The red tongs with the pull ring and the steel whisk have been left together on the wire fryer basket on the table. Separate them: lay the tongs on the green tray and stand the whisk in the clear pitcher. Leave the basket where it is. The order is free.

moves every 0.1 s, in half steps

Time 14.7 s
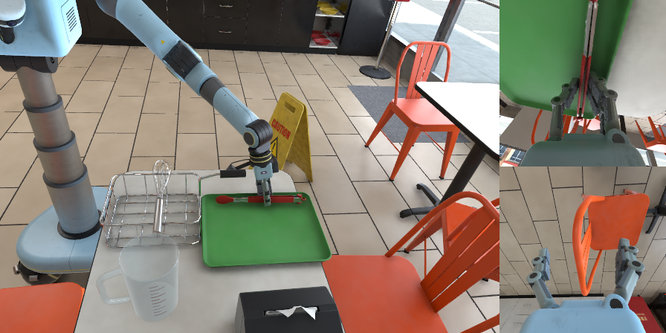C538 R291654380499600500599501515104e279623454 L529685441522596483486520597013e458602497

L501490484500500500528
L502490477
L502494480500500500531
L501496487
hold
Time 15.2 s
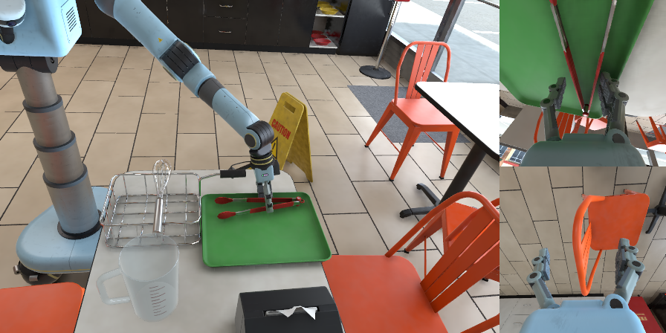C538 R290654380499600500599501515104e279623454 L530684437522596483486520597059e458599491

hold
hold
hold
L499486510501504501500
L499472521503510506500
L497450541504518510500
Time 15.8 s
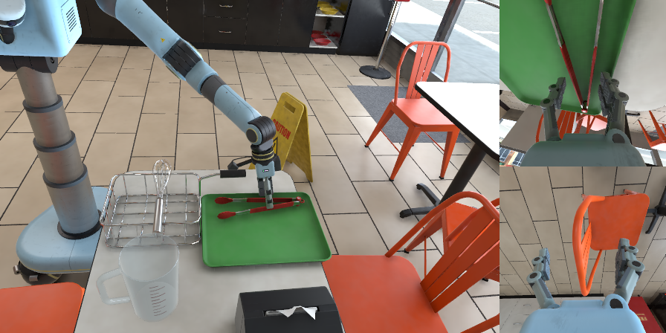C538 R291654380499600500599501515104e279623454 L530680439519597483490519598059e459600495

L491432553505526513500
L483422556506532514500
L473420549506534514497
L460424533507536513500
L445430517509536508495
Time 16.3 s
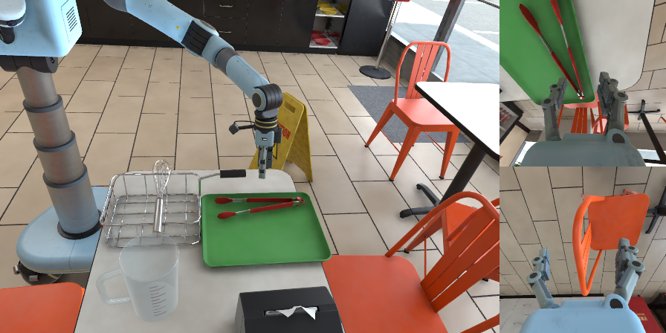C538 R290654380499600500599501515104e279623454 L523661451505599486518513598054e469590517

L429438499509538505500
L418442485507538504497
L409446477507538501500
L405450473507538501497
L406454465506538500500
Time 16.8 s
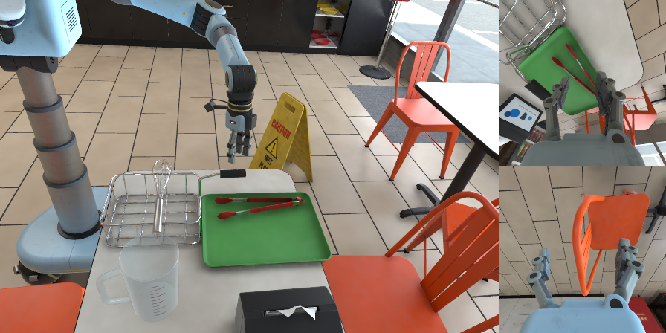C538 R290654380499600500599501515104e279623454 L500647447501600492549506587047e474577525

L410460461506538500500
L414468454507536501500
L420478448506536503497
L426488438506536503500
L433496431506536500500
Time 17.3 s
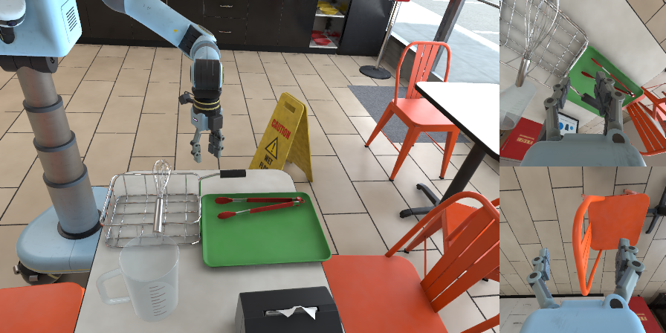C538 R291654380499600500599501515104e279623454 L480641433500600497575502567044e467593515

L439504422506534500500
L443510418504534501500
L450520411504534501500
L454526406506534500500
L457530403506534500500
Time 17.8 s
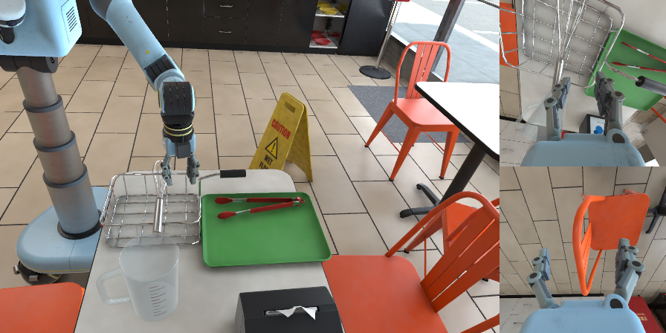C538 R291654380499600500599501515104e279623454 L467645411499600502591500541044e447609486

L458530402504534501500
L461530405503532500500
L465526412503528500500
L474520434501522499500
L483512459501514499500
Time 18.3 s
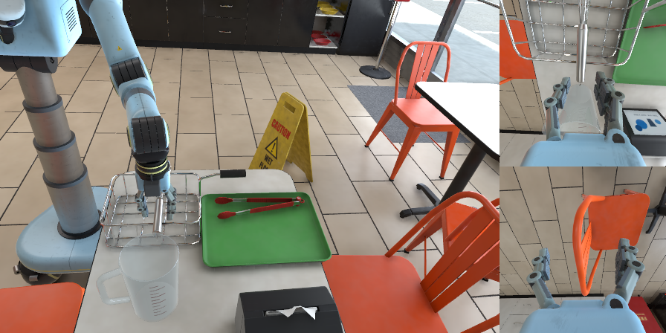C538 R290654380499600500599501515104e279623454 L459651389499600506599500517044e431602461

L493506482499506499500
hold
hold
hold
hold
L501500501
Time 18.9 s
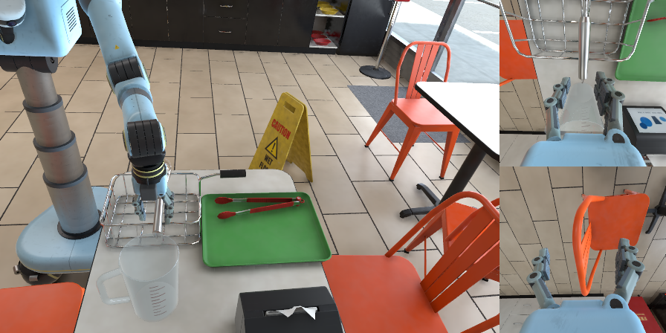C538 R290654380499600500599501515104e279623454 L458652388499600505599500516044e429601458

L504500501
hold
hold
hold
L499506501
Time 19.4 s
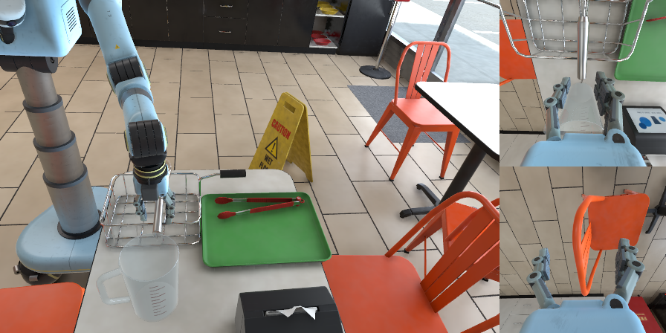C538 R290654380499600500599501515104e279623454 L459652388499600505599500516044e430601458

L499516501
L500530500
L503540500503500500497
L501544501503498500500
L501542501
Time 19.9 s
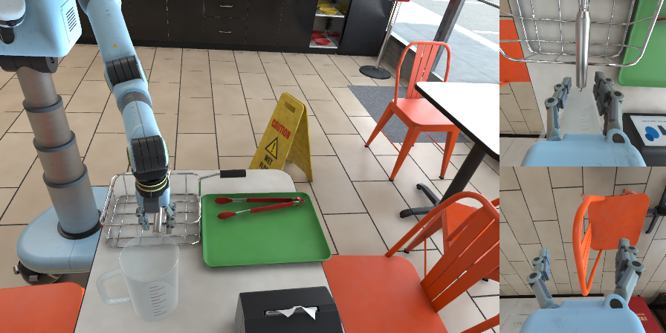C538 R290654380499600500599501515104e279623454 L459662388499600507599500517041e429599457

L500532500
L500518500500500500460
L500508500
L500504500
hold
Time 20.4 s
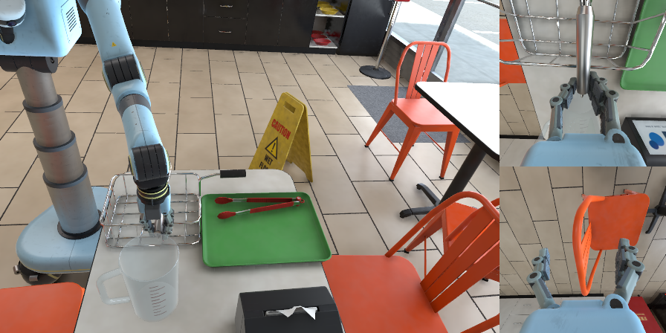C538 R290654380499600500599501515104e279623454 L459666387499600507599500517018e428598456

hold
L501488499496502499500
L503472494490502499500
L507444487482506499500
L508422480473508499500
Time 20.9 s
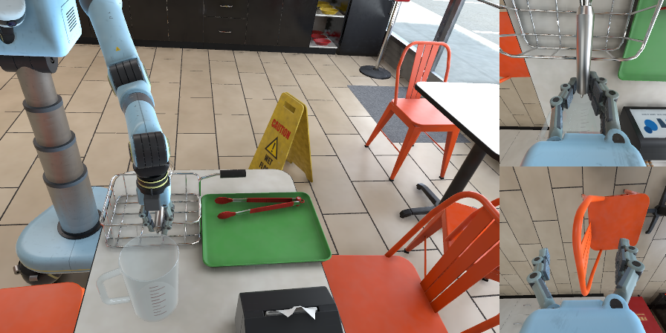C538 R290654380499600500599501515104e279623454 L460657385500600497599500514017e429602460

L508408474469510498500
L506404470466510498500
L505404466465510497500
L503406462465510497500
L499408455465510497500
